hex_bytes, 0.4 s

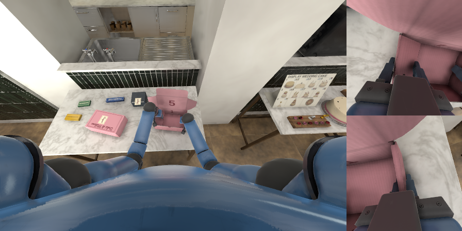R 101 844 425, 5 93 38, 99 0 -11, 14. L -118 803 450, 11 96 27, 99 -8 -11, 51. Base. Head 0 60. Camera 866, 0 87 50, 100 0 0

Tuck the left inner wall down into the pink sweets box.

800800800800800800DEC77D79C9848BB97A832AFD801801803800800
